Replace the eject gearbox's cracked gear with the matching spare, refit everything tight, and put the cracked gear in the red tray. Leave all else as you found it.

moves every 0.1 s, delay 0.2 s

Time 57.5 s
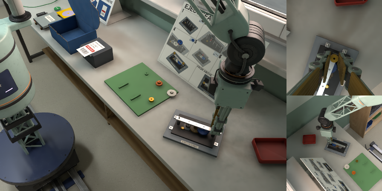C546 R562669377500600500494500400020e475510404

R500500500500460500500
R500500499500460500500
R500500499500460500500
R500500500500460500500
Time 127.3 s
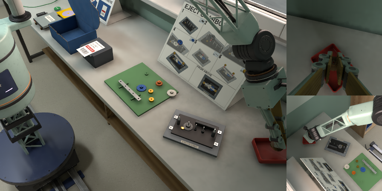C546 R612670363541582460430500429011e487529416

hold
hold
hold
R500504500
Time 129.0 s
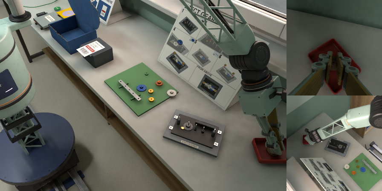C546 R612679363541582460429500429011e489534416

R500501500500500500510
hold
hold
hold
R500495500
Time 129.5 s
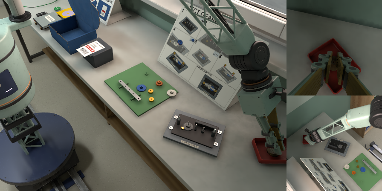C546 R612679363541582459429500429021e489535416

R500488500
R499479501
R498470501
R492465507
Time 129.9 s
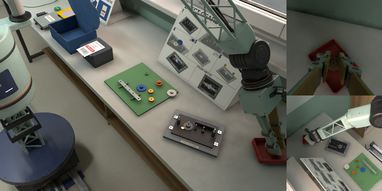C546 R612676363541582459430500429021e487531416

R481466517500499501500
R471474527500498501500
R463486532500498501500
R459497535500498501503
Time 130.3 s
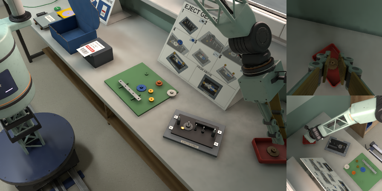C546 R607661368543581460431501428021e481514420

R458501536500498502500
R458501536
R457502536501499503500
R457502536501497502500
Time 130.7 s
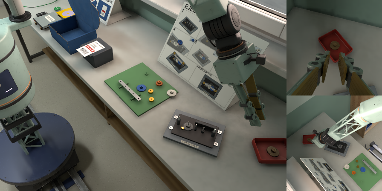C546 R590659383545580461434501425024e475500428

R457502535501496502500
R459503533500495503500
R463503529500494503500
R467502526501493502500
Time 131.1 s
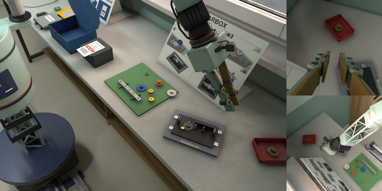C546 R572659399547580464438501422024e469490436

R469503523501491502500
R471502522501490502500
R473502521501490502500
R475501520501489502500
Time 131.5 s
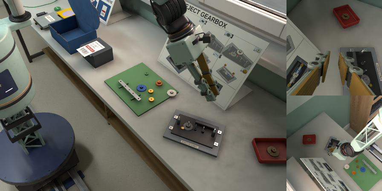C546 R558659410551581469448500414024e465483439

R475502520501488502500
R474502521501487501500
R473501522501486501500
R471503524501485501500
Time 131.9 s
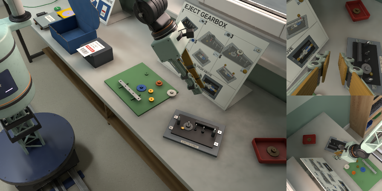C546 R547659419554581478463500407024e462479440

R470507526501484501500
R473515524501485501500
R479524519502489501500
R487526512502493501500
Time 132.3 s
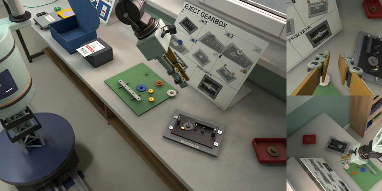C546 R535661429558581490484499401024e461478439

R495520506
R498512502
R500507500
R500503500
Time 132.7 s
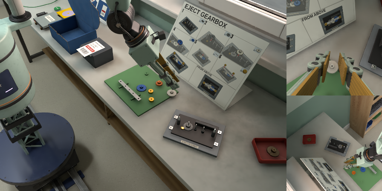C546 R530670434558581495492499400024e466484439

hold
hold
hold
R500504500500499500497
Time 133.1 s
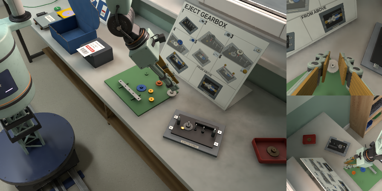C546 R530671434558582496493500400024e466485438

R500507500
R500509500
R500509501500500501500
R500509500
R500508500
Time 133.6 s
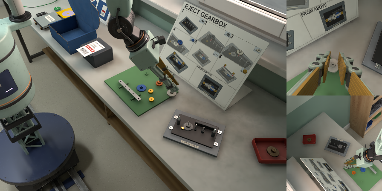C546 R530674434558582496493500400021e469488438

R499507500
R499506500
R500504500
hold
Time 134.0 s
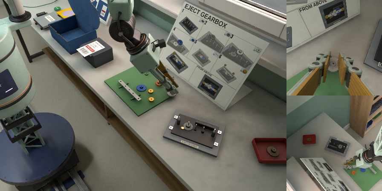C546 R530677434557582496493500400021e470491438

hold
R500499500500500500486
hold
hold
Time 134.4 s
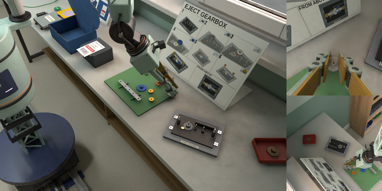C546 R530678434557582496493500400021e471491438

hold
hold
hold
R500494500
R500487500
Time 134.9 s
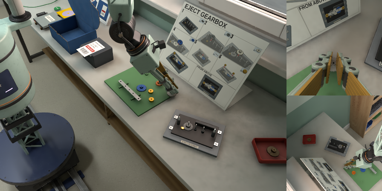C546 R530678434557582496493500400011e471491438

R500479499
R501475497500501500500
R504469488500503500500
R507469479500505500500
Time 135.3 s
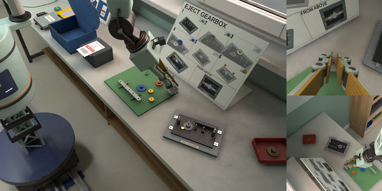C546 R530671433557582496493500400011e465484438

R512477467500507500500
R515487459500508500500
R517495454500509500500
R517498454500509500500
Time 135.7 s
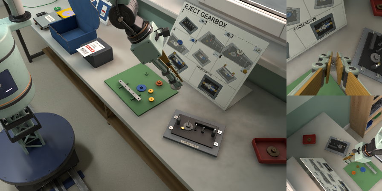C546 R534660423557582492485500401011e458476431

R517500454499509499500
R516500454498509499500
R515501456498509499500
R515503459499508499500
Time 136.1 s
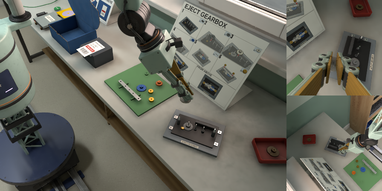C546 R541659402555583486473501404011e458478421

R512507467499506499500
R508510477499504499500
R504511489
R501510496
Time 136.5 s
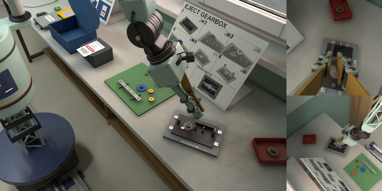C546 R547661386553583481464502407011e460482413

R500506500
R500504501
hold
R499501500
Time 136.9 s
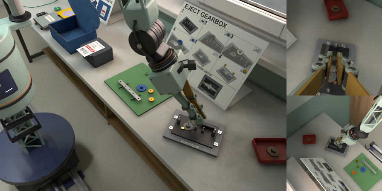C546 R548665384554582479463501407011e462485413

hold
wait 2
R500501500
R500502500
R500503500
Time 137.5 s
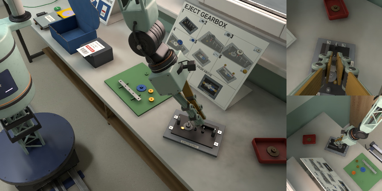C546 R547665384553582479463501407011e462485413

R500504500
R500504500
R500503500
R500503500
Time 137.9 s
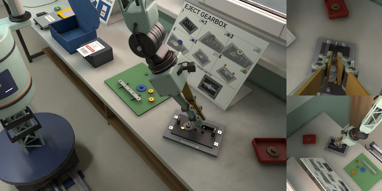C546 R547667384553582479463501407011e463487412

R500503500
R500504500
R499505500
R499506500
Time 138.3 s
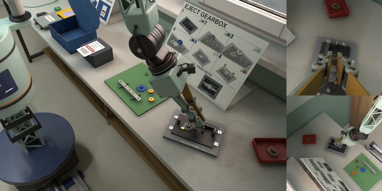C546 R547668384554582479463501407011e464488412

R499506500
R499506500
R499507500
R499506500
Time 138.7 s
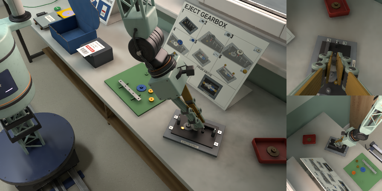C546 R547671384554582479463501407011e465490412

R499506500
R499505500
R499505500
R499505500
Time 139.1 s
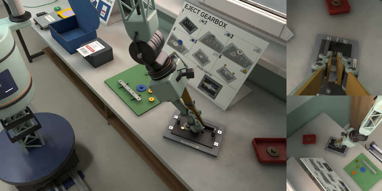C546 R547673384554582479463501407011e467492411

hold
R500500500500500500500
hold
hold
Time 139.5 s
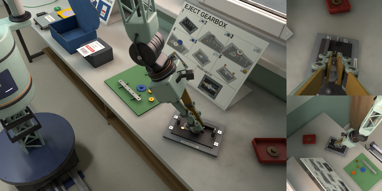C546 R547674384554582479463501407011e467493411

hold
hold
hold
R499500500500500501510
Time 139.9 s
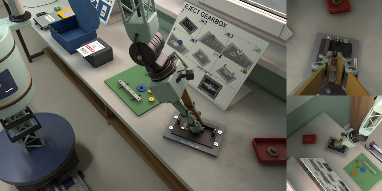C546 R547674384554582479463501407011e467493411

R499500500500500501506
hold
hold
hold
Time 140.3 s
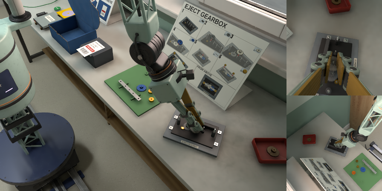C546 R547674384553582479463501407021e467492411

R500494500
R500486500
R498476502
R496470505500500500503
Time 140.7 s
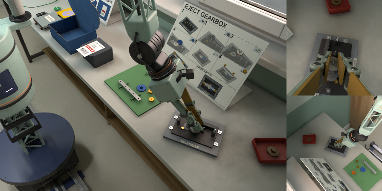C546 R547671384553582479463501407017e466490412

R486473517500498500500
R475480529500496500506
R468490538500494500500
R465497541500494501500
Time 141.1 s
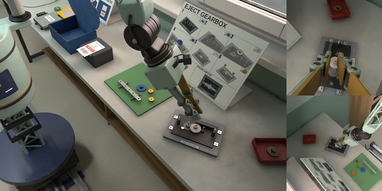C546 R541660391554582481466501406023e458479417

R465501542500493501500
R464501542501493501500
R464501541501493501500
R465502542501492501500
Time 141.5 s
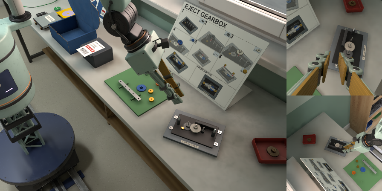C546 R525659409556581485475500403023e456474425

R465502542501492501500
R464502542501492501500
R465505542501491502500
R466509540501491502500
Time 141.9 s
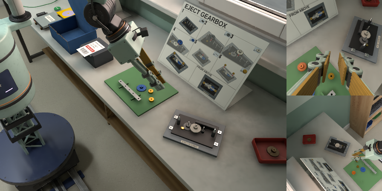C546 R510659427557581491485499401023e456472435

R473518532501493502500
R481525522501495502500
R491525512502496502500
R496518505
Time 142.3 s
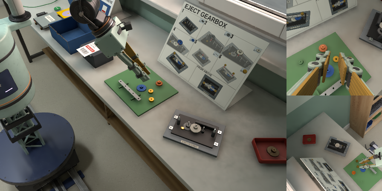C546 R498665440557582496495499400023e461478443

R499510501
R500506501
R499502500500500500500
hold
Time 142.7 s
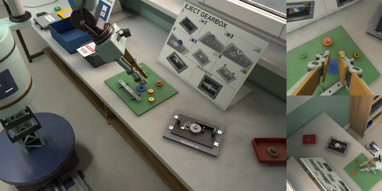C546 R497671441556583498497500400023e466484443

R500501500
hold
hold
hold
R500503500500500500497
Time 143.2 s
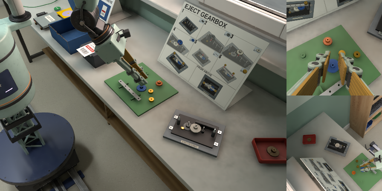C546 R497671441556583498497500400023e466484443

R500507500
R500509500
R500509500
R500508500
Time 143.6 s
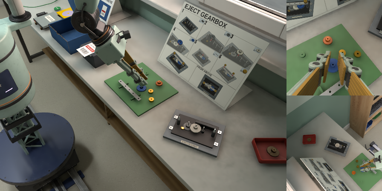C546 R497674441556583498497500400020e468487443

R500508500
R500507500
R500506500
R500503500
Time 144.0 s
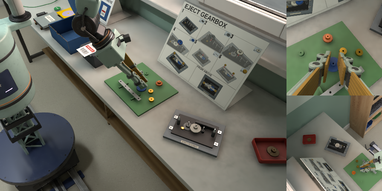C546 R497677441556583498497500400020e471491442

R500501500
hold
R500500500500500500487
hold
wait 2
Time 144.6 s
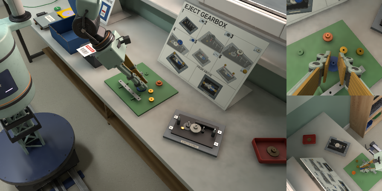C546 R497678441556583498497500400020e471492442

hold
hold
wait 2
R500493500
R500485500
